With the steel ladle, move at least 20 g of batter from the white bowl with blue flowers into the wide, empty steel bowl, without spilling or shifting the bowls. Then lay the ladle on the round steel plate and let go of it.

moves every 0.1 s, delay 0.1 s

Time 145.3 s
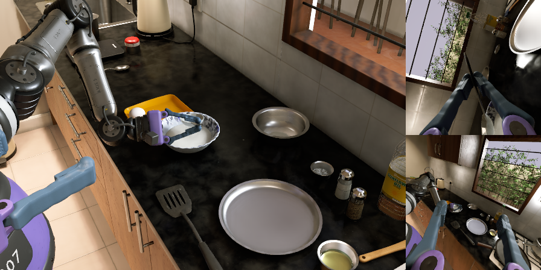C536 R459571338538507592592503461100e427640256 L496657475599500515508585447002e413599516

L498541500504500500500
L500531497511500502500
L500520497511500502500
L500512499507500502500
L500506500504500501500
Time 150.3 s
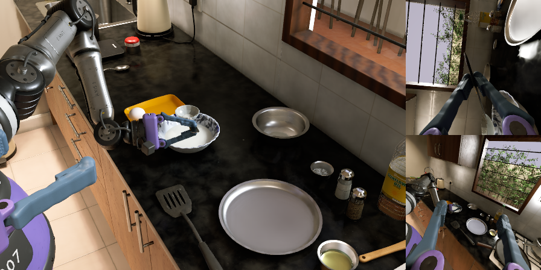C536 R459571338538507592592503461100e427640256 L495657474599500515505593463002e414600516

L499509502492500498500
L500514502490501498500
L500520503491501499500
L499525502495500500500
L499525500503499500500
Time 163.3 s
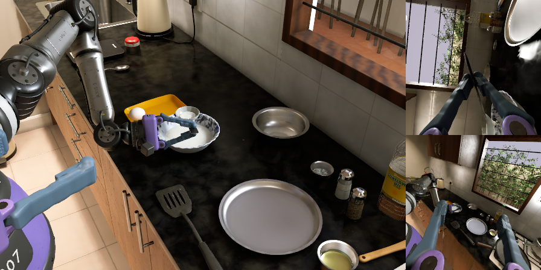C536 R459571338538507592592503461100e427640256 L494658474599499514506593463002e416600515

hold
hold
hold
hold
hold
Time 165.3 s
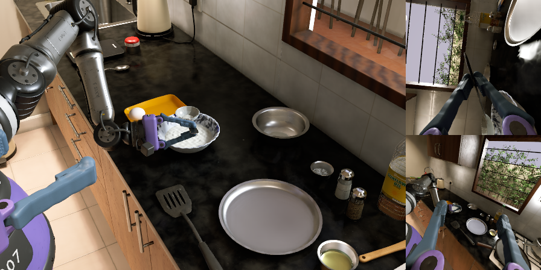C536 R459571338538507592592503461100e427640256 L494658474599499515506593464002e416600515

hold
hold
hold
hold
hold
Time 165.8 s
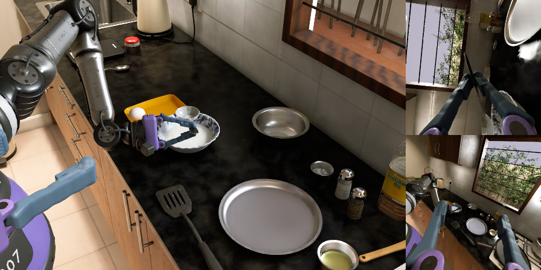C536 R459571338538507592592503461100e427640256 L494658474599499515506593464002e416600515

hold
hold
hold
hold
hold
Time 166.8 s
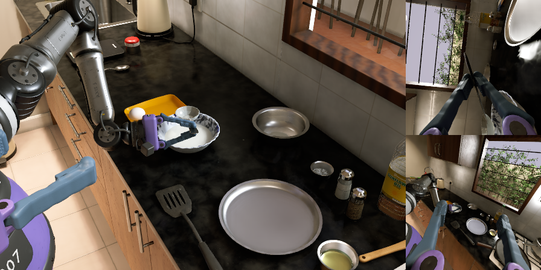C536 R459571338538507592592503461100e427640256 L494658474599499515506593464002e416600515

L500504501496500500500
L500508502493500499500
L499513503490500499500
L499520503491500499500
L500525502495500499500
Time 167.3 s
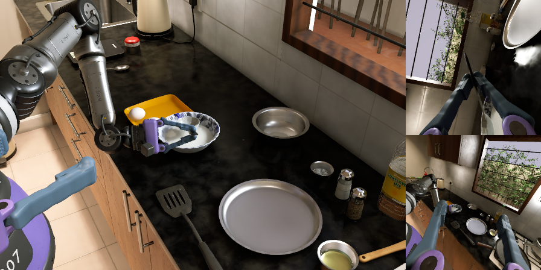C536 R459571338538507592592503461100e427640256 L494662474599500514507588453002e418602515

L501525499503500500500
L500521498509500502500
L500515498509499502500
L500509499506499501500
L500505500
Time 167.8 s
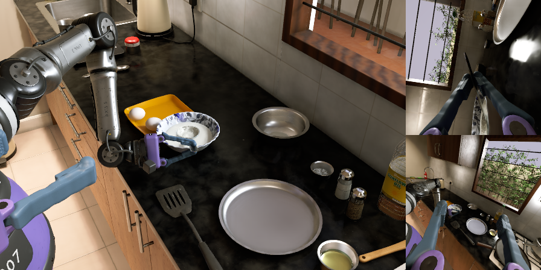C536 R459571338538507592592503461100e427640256 L494674474599500515507591459002e428610513

L500497500
L500476499502501501500
L500457499505501501500
L499460498504500500500e467478506
L500474499e478486503
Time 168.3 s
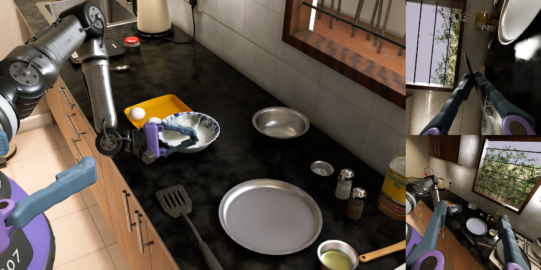C536 R459571339538507592592503461100e427640256 L494665474599501514505593463002e421603515

L501488500e490494501
hold
hold
hold
L500500500
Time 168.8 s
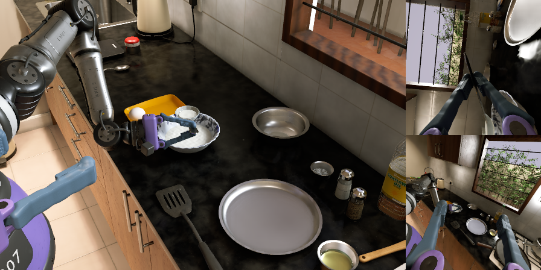C536 R459571338538507592592503461100e427640256 L494658474599500515505593464002e415600515

hold
hold
L500498500
L500497500
hold
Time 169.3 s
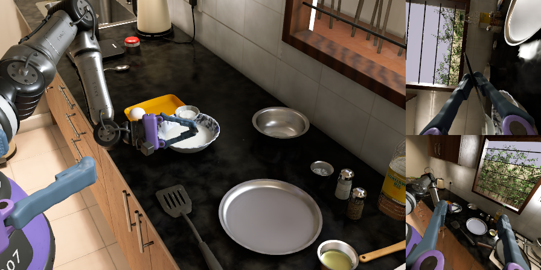C536 R459571338538507592592503461100e427640256 L494657474599500515505593464002e415600515

hold
hold
hold
hold
hold
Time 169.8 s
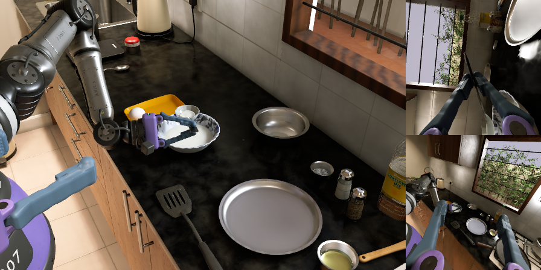C536 R459571338538507592592503461100e427640256 L494657474599500515505593464002e415600515

hold
hold
hold
hold
hold
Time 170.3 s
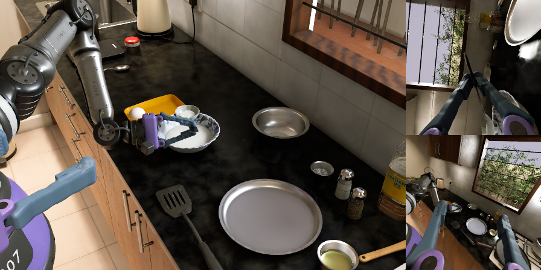C536 R459571338538507592592503461100e427640256 L494657474599500515505593464002e415600515

hold
hold
hold
hold
hold
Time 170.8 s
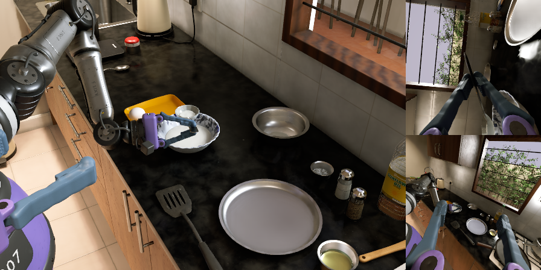C536 R459571338538507592592503461100e427640256 L494657474599500515505593464002e415600515

hold
hold
hold
hold
hold
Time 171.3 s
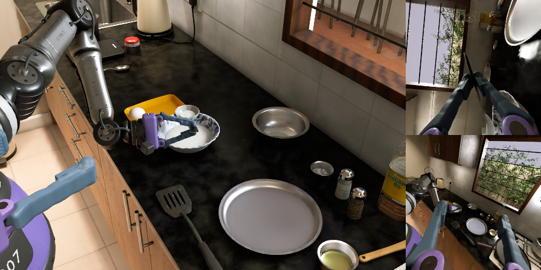C536 R459571338538507592592503461100e427640256 L494657474599500515505593464002e415600515

hold
hold
hold
hold
hold
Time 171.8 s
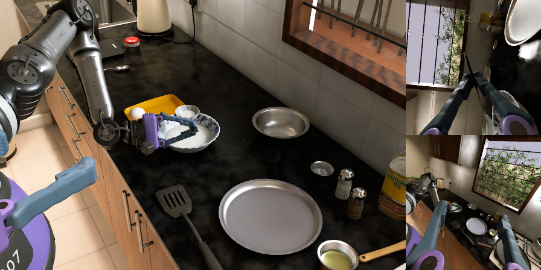C536 R459571338538507592592503461100e427640256 L494657474599500515505593464002e415600515

hold
hold
hold
hold
hold
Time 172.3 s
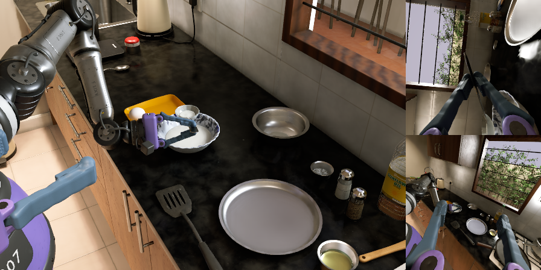C536 R459571338538507592592503461100e427640256 L494657474599500515505593464002e415600515

hold
hold
hold
hold
hold
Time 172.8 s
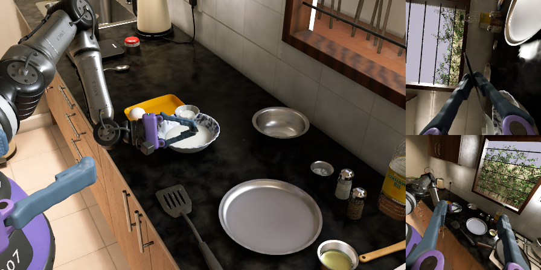C536 R459571338538507592592503461100e427640256 L494657474599500515505593464002e415600515

hold
hold
hold
hold
hold
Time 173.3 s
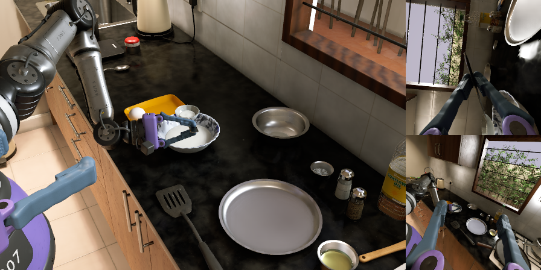C536 R459571338538507592592503461100e427640256 L494657474599500515505593464002e415600515

hold
hold
hold
hold
hold
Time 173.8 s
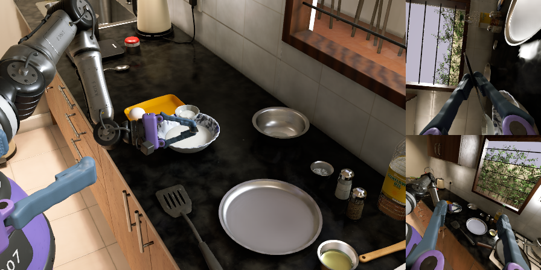C536 R459571338538507592592503461100e427640256 L494657474599500515505593464002e415600515

hold
hold
hold
hold
hold
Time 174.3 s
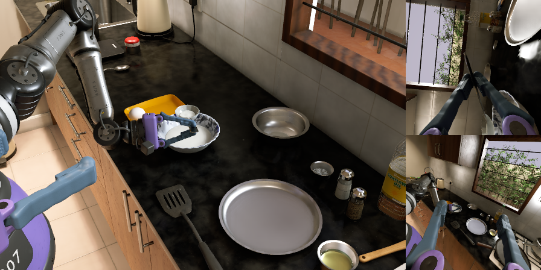C536 R459571338538507592592503461100e427640256 L494657474599500515505593464002e415600515

hold
hold
L508500500
L518500501
L531500502
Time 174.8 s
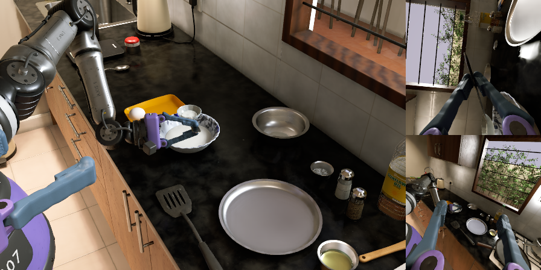C536 R459571338538507592592503461100e427640256 L497657474599500515505593464002e415600515

L543500502
L550500502
L553499502
L554499502
L554500503
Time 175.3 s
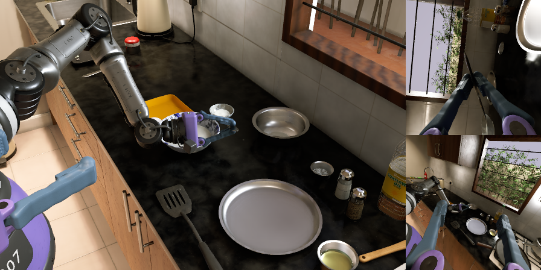C536 R459571338538507592592503461100e427640256 L522657475599500515506593464002e425606514

L554500503
L553499502
L553498503499500500500
L552496504496500500500e529506486
L542490507491500499500e521501489
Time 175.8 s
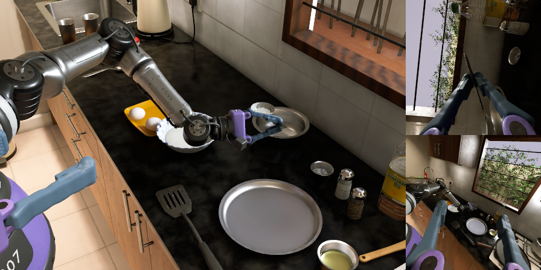C536 R459571338538507592592503461100e427640256 L552657477599499514506592462002e440614509

L529482509486500498500e509499495
L515481512483500498500
L505481514482500498500
L500482515482500498500
L499483515482500497500
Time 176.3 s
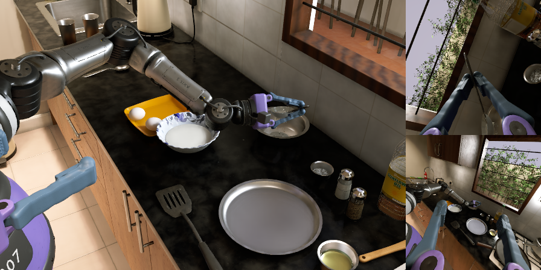C536 R459571338538507592592503461100e427640256 L563648483599500514509579440002e444613507

L498483517482500497500
L497485519482500498500
L497486520482500498500
L497488521483500497500
L497489522482500497500
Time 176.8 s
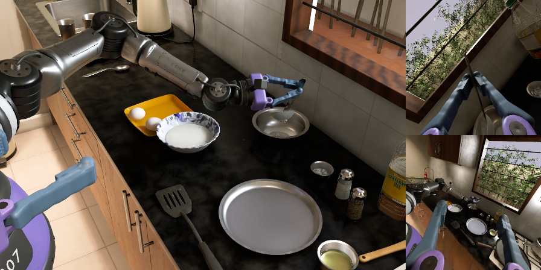C536 R459571338538507592592503461100e427640256 L562639494599500514512550414002e437610510

L497491523482500498500
L497493524483499498500
L497494524482499497500
L496496525482500497500
L496498526482500498500
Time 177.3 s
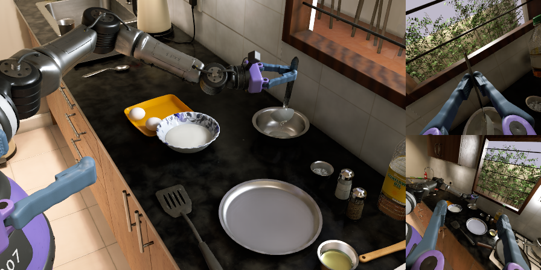C536 R459571338538507592592503461100e427640256 L560635507599500515515516402002e432608512

L496499527482500498500
L497501526482500497500
L497503524483500497500
L497503522484500498500
L497503518488500499500
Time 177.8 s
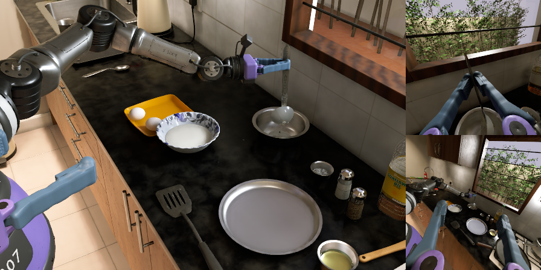C536 R459571338538507592592503461100e427640256 L558635521599500514514483403002e429606513

L498503512492499499500
L499502505
L500500501498500500500
hold
hold
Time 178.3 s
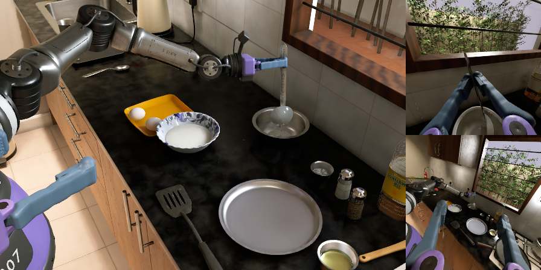C536 R459571338538507592592503461100e427640256 L557636525599500515514472405002e428606513

hold
hold
hold
L500500500
hold
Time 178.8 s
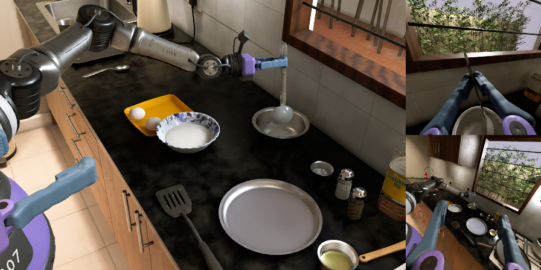C536 R459571338538507592592503461100e427640256 L557636525599500515514472405002e428606513

hold
hold
hold
hold
hold
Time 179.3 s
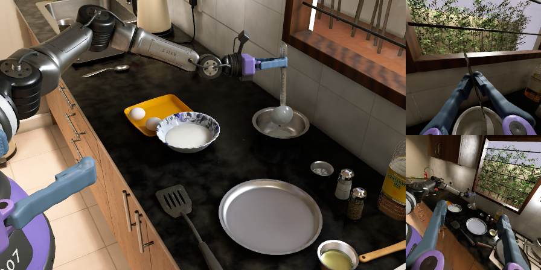C536 R459571338538507592592503461100e427640256 L557636525599500515514472405002e428606513

hold
hold
hold
hold
hold
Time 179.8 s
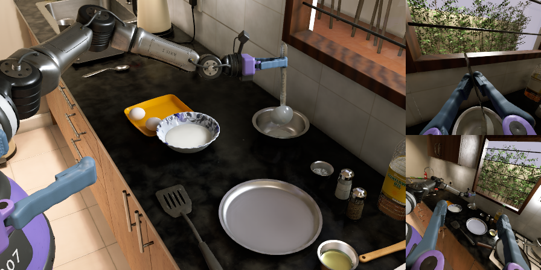C536 R459571338538507592592503461100e427640256 L557636525599500515514472405002e428606513

hold
hold
hold
hold
hold
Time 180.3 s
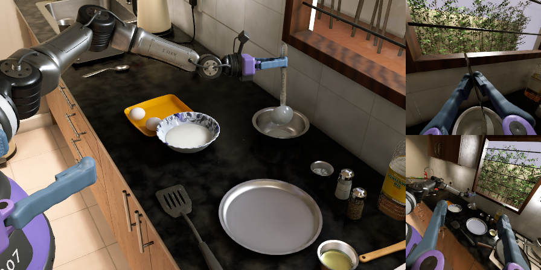C536 R459571338538507592592503461100e427640256 L557636525599500515514472405002e428606513

hold
hold
L501499496503500500500
L501498491506500500500
L502497485510500501500
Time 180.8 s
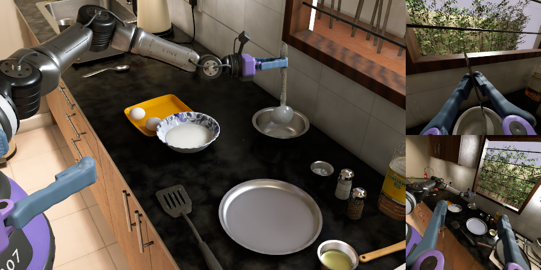C536 R459571339538507592592503461100e427640256 L558636524599500515514475404002e428606513

L503497480514500502500
L503498475516500502500
L503499473517500502500
L504501474518500503500
L504502474518501503500
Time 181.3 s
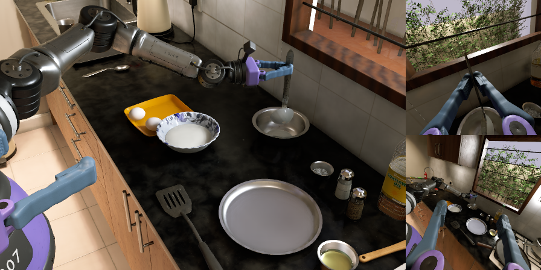C536 R459571338538507592592503461100e427640256 L559635512599500515515503401002e430607513

L503504474518501502500
L503506475519500502500
L503508476518500502500
L503509477518500502500
L503511477518500503500
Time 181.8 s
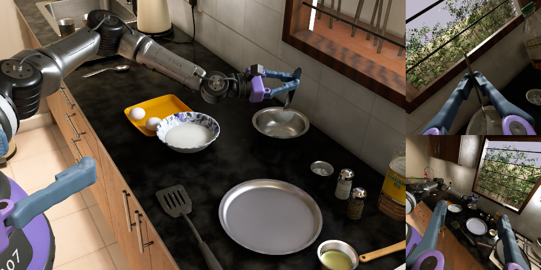C536 R459571338538507592592503461100e427640256 L561638498599500514514538408002e434609511

L503512479518500503500
L502513480518500502500
L500515481518500502500
L497516481518500503500
L492516483518500503500e507501497
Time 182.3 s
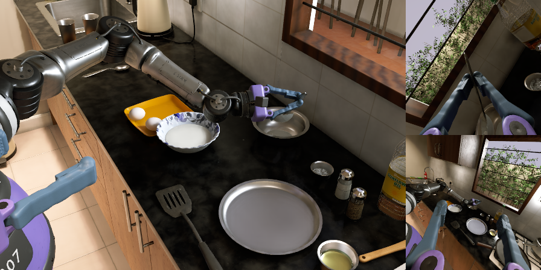C536 R459571338538507592592503461100e427640256 L562645488599500515511565425002e441612508

L479516485516500502500
L466513487514500501500
L455509491509500501500
L451504494505501501500
L449501495
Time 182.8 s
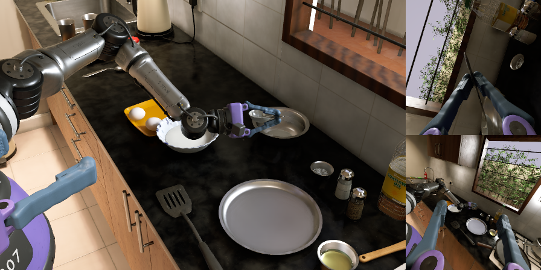C536 R459571338538507592592503461100e427640256 L545653479599500515508584446002e437611510

L449500496
L449500496500500500500
L449499496501500499500e473489507
L449500497501500499500
L449500497
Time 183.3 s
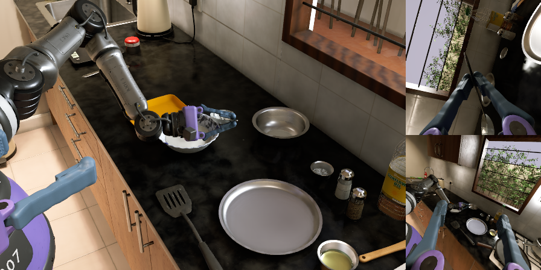C536 R459571338538507592592503461100e427640256 L517653476599500514508585448002e421604515

L449504497
L453509497
L470526500498500500500
L488541502
L498541500505500500500
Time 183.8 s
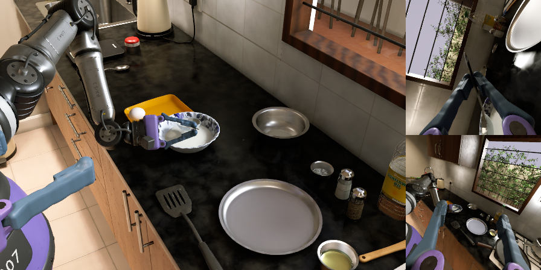C536 R459571338538507592592502461100e427640256 L495659475599500514507584447002e416600515

L500532497511500501500
L500520497511500502500
L500512499507500502500
L500506500503500501500
L500498500
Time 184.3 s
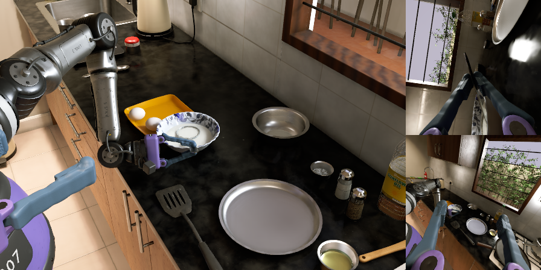C536 R459571338538507592592503461100e427640256 L494674474599500514506591459002e428610513

L500476499503500501500
L500456498505500501500
L499459498504500500500e467476506
L500475499e477488503
L501489500
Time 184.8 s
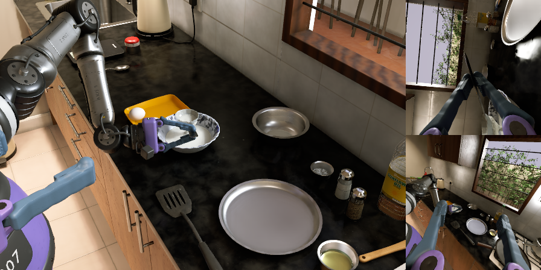C536 R459571338538507592592502461100e427640256 L494661474599501514505593464002e418601515

hold
L500499500
hold
hold
hold
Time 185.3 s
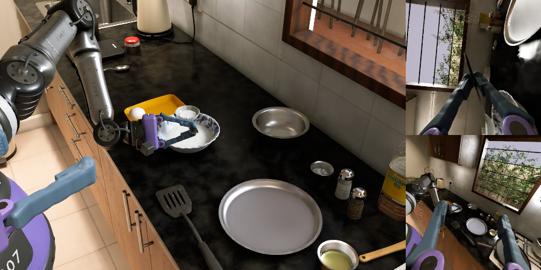C536 R459571338538507592592503461100e427640256 L494658474599500514505593464002e415600515

hold
L500499500
L500497500
hold
hold
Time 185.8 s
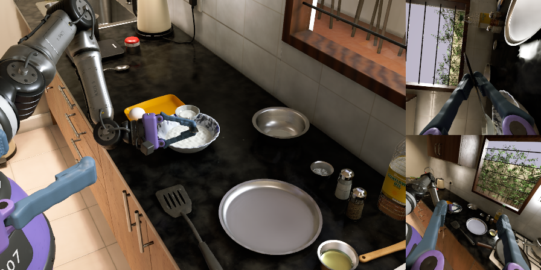C536 R459571338538507592592503461100e427640256 L494657474599500514505593464002e414600515

hold
hold
hold
hold
hold
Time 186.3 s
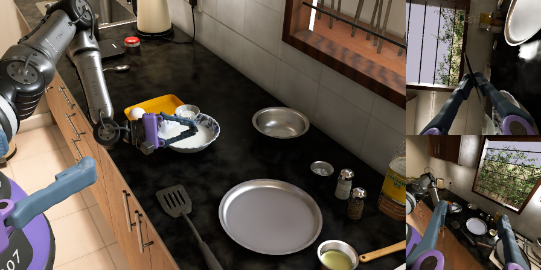C536 R459571338538507592592503461100e427640256 L494657474599500514505593464002e414599515

hold
hold
hold
hold
hold
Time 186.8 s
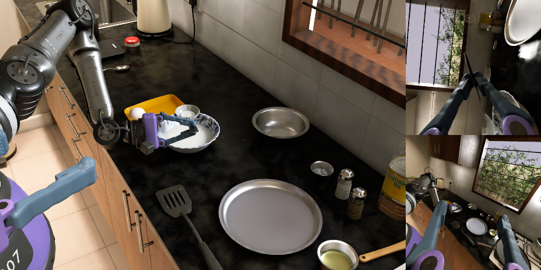C536 R459571338538507592592503461100e427640256 L494657474599500514505593464002e414599515

hold
hold
hold
hold
hold
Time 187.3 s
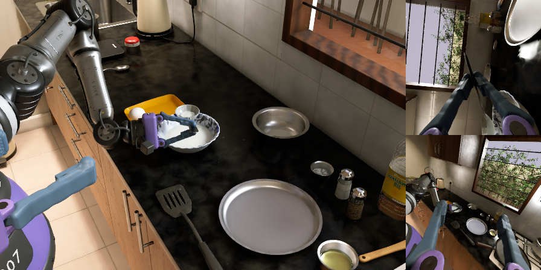C536 R459571338538507592592503461100e427640256 L494657474599500514505593464002e414599515

hold
hold
hold
hold
hold
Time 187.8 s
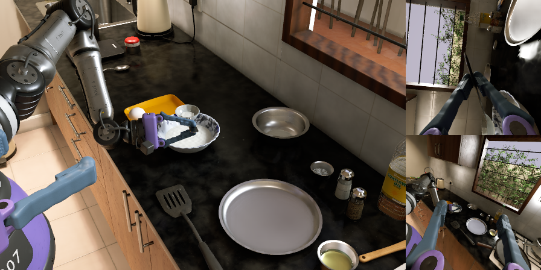C536 R459571338538507592592503461100e427640256 L494657474599500514505593464002e414599515

hold
hold
hold
hold
hold
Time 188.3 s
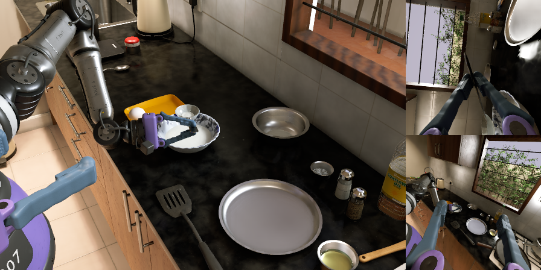C536 R459571338538507592592503461100e427640256 L494657474599500514505593464002e414599515

hold
hold
hold
hold
hold
